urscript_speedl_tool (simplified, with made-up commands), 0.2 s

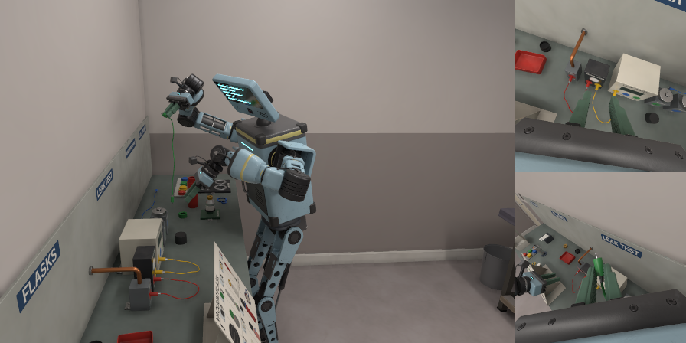R -381 338 1715, -48 55 -69, -82 0 57, 13. L -253 602 1429, -62 77 -14, -21 1 98, 31. Base. Camera 1776, 1 32 95, 100 -2 0

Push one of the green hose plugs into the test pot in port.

right: speedl(in_tool([-0.007, -0.197, 0.091, -0.07, -0.19, 0.04]), a=5)
right: rq_move(254)
left: speedl(in_tool([0.000, 0.000, 0.000, 0.00, 0.00, 0.00]), a=5)
left: rq_move(182)
set_base([0.000, 0.000, 0.00])
